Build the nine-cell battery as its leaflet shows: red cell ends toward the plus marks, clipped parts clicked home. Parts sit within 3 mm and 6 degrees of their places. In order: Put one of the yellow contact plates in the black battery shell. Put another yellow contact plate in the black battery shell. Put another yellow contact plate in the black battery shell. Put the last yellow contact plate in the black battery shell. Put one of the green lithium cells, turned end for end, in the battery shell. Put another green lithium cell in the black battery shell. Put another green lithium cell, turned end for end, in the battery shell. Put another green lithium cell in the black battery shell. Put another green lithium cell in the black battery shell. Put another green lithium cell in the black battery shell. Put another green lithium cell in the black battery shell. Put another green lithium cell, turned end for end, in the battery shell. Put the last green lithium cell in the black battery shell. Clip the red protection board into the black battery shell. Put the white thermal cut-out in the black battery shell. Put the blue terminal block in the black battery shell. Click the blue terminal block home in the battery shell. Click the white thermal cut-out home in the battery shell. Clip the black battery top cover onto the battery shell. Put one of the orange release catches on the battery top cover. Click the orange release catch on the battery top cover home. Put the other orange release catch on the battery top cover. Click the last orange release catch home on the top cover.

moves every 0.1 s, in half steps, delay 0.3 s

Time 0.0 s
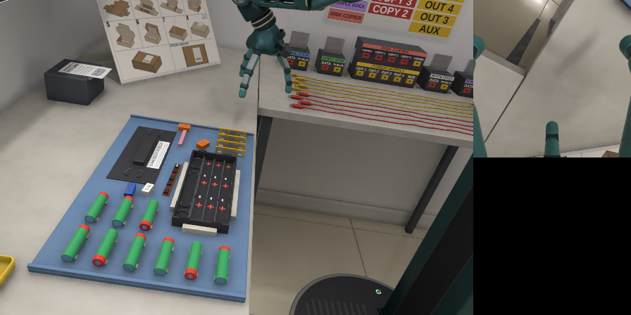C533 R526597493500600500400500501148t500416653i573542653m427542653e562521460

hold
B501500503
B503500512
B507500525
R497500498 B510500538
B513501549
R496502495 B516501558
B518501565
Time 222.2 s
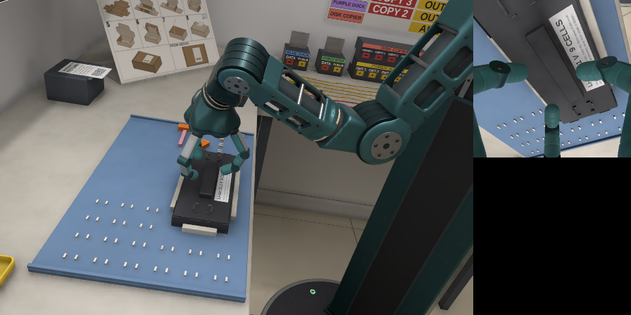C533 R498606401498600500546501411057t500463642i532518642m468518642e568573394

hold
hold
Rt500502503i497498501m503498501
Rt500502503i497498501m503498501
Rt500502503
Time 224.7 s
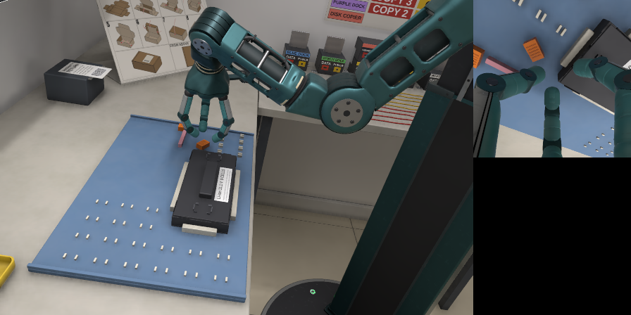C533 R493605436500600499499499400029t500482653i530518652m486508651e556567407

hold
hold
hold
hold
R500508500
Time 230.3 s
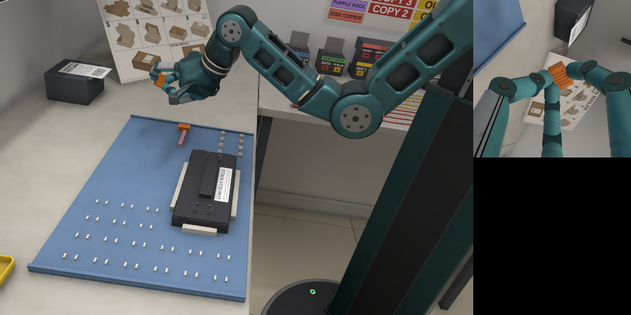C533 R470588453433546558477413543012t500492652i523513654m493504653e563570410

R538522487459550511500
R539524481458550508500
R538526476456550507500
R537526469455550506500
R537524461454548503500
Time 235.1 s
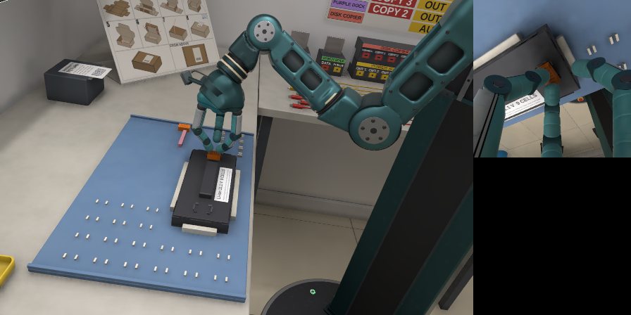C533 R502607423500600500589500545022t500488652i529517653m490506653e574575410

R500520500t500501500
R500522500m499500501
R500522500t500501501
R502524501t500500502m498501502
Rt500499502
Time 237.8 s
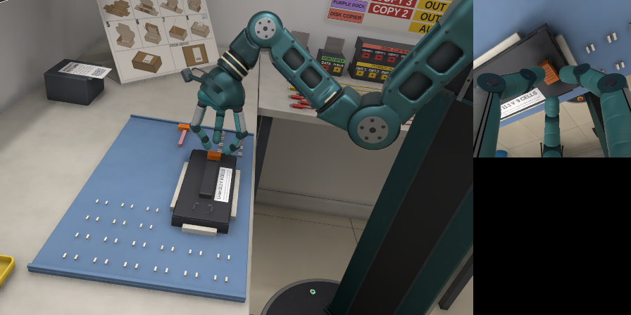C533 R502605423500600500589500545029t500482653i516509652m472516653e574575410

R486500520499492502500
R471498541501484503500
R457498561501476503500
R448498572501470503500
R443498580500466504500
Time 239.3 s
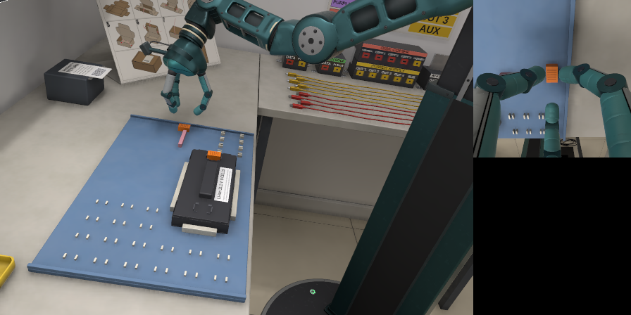C533 R477604460493600500555504583037t500482653i516509652m462522652e545547437

R500508500
R500518500500498500500
R501526498
R501530498
R501534498
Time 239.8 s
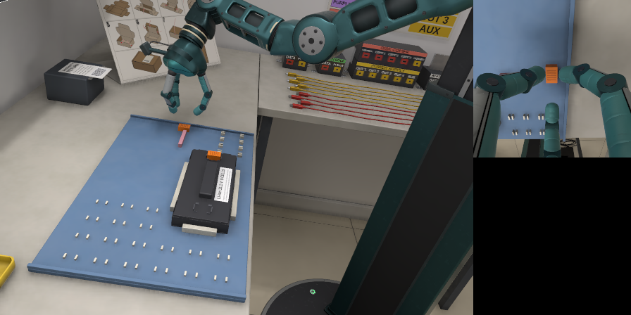C533 R477605460493600500556504583037t500482653i516509652m462522652e546547437

R498532499
R498526499
R500520500
R502512501
hold
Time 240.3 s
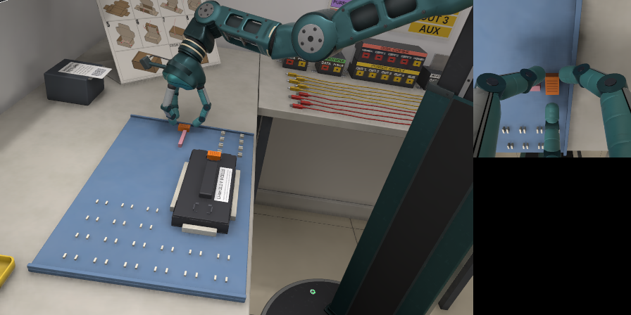C533 R477613459493600500555504584037t500482653i516509652m462522652e545546438

hold
Rt500507501i495497501m506496500
Ri495497500m507496500
Rt500508499i495497500m507496500
Rt500505499i495497500m507496500
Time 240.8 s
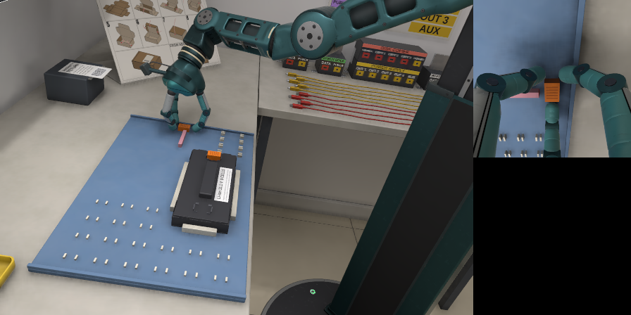C533 R477616460493600500555504584036t500482653i515509652m462522652e544545438

Ri496498500m507496500
Rt500504499m507496500
Rt500506498i496497499m508495499
R498500499500498500500t500507497i494496498m510494498
Rt500508496i492496497m511494497
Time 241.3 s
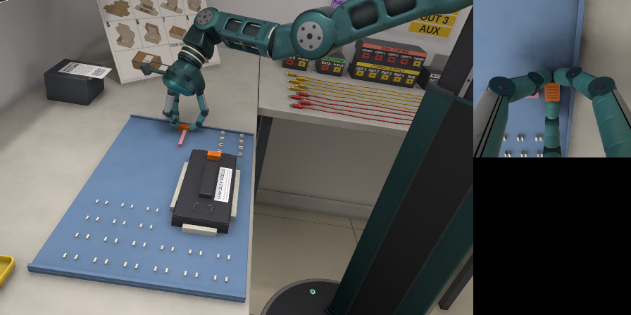C533 R477616460493600500555504584022t500490653i509505653m468518653e544545438

Rt500507495i492495496
Ri493496495
hold
R500496500
R500476500
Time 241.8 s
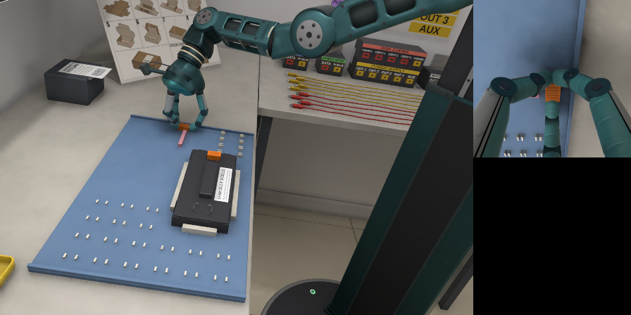C533 R477616459493600500554503584018t500492652i507504653m468518654e544545438

R500454496
R507444476
R513446450
R520466423
R525488403
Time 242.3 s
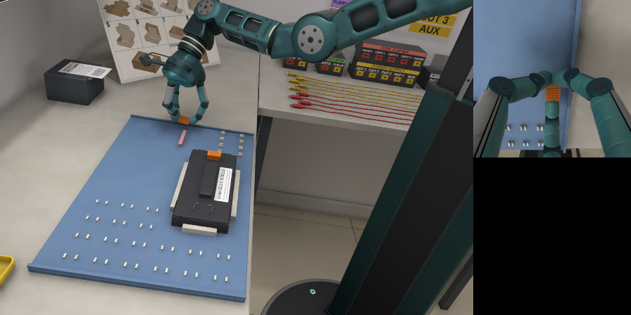C533 R477609459493600500554504584018t500492651i507504652m468518654e545547437

R527500395
R527502395
R527502395
R527500395
R527500395
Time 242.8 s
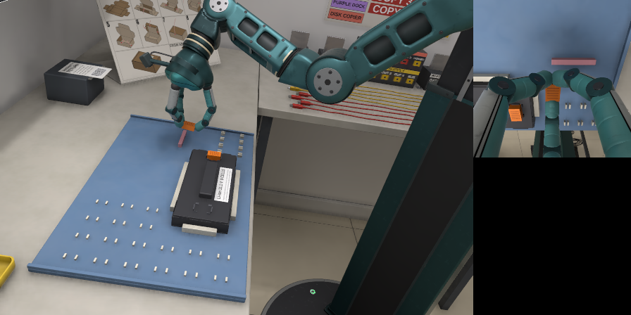C533 R482603435493600501554503584018t500492651i507504652m468518654e553561424

R525502394
R524502396
R525500399
R527500400
R523502407
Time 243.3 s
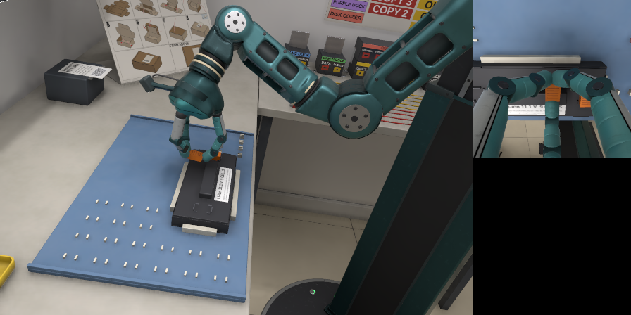C533 R489603406493600501554503584018t500492651i507504652m468518654e562570409

R519506425
R514510445
R508506470
hold
R500500500
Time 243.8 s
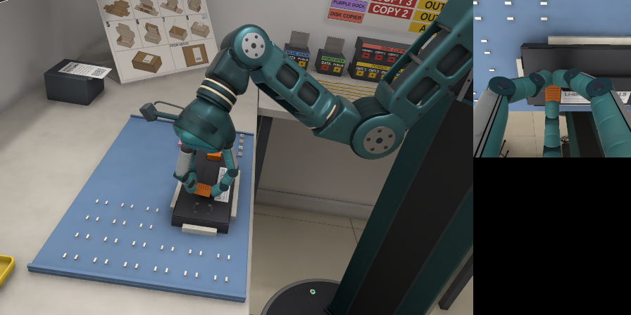C533 R495604382493600501554503584018t500492651i507504652m468518654e568573399

hold
R500502500
R501506498501498498500
R501512498504494498500
R499514497
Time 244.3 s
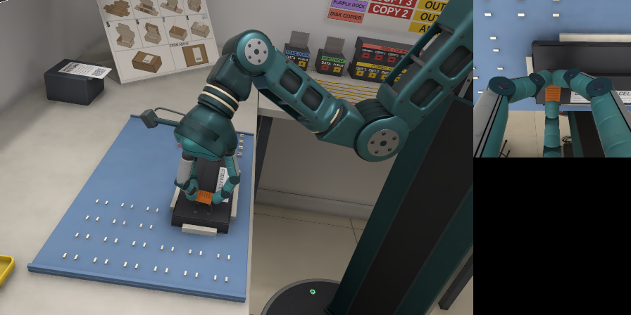C533 R495605380493600500554504584018t500492651i507504652m468518654e569574398

R501516498
R500516500
R500514500
R500508500501500498500
hold
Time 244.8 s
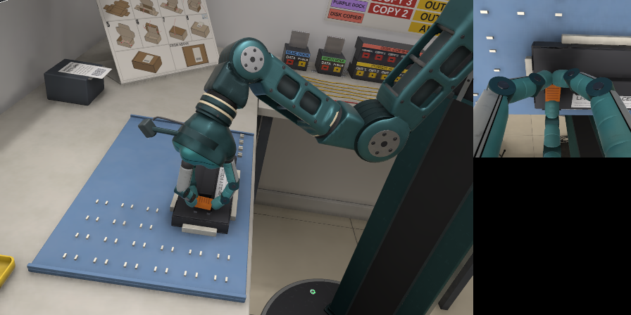C533 R495608379494600502552501585018t500492651i507504652m468518654e569574397

hold
hold
Rt500491502i505503500m494503500
Rt500490502m492504500
Rt500490502m492505500
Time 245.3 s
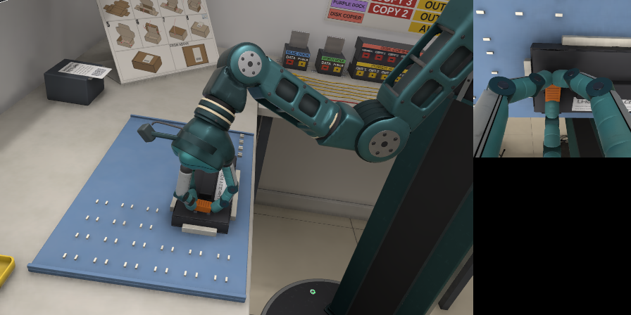C533 R495610379495600502552501585018t500492651i507504652m468518654e569574397

Rt500496501i503502501m496502500
Rt500503499i500500501m500500499
Rt500505499m502499499
Rt500505499
hold
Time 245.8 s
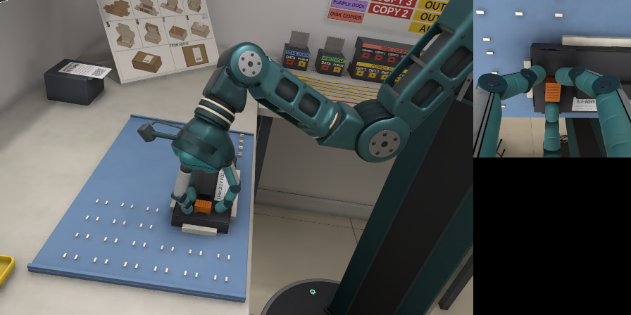C533 R495610379495600502552501585034t500482653i512507652m461522654e569574397

hold
R500480500
R500462500
R500472500
R500490500
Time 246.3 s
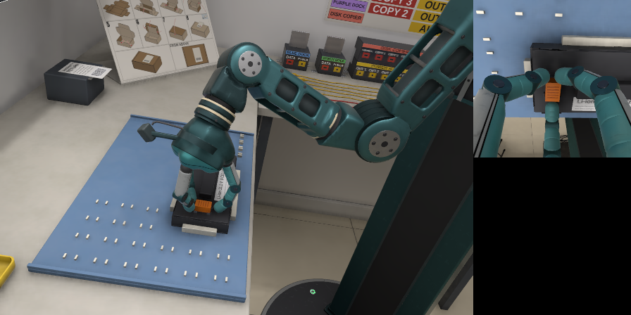C533 R495609379495600502552501585028t500488652i511506653m463521653e569574397

hold
R500500500
Rt500504500i496498499
hold
Ri497498500
hold
